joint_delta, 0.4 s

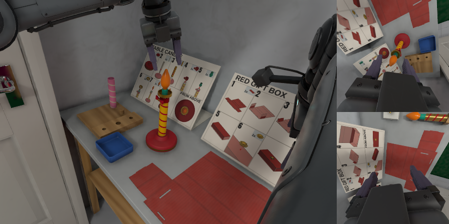R joints -12 4 -5 110 -13 -78 91, 426 -199 296, 33 4 -94, -89 -32 -33, 94. L joints -4 -7 5 112 -67 -94 -62, 421 165 352, 29 -3 -96, -80 54 -26, 58. Torso joints 772. Base. Camera 33 -230 540, 61 58 -54, 72 -69 7

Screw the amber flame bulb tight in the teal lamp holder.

R500501500500500500500500 L499503495501500502505500 B500500500
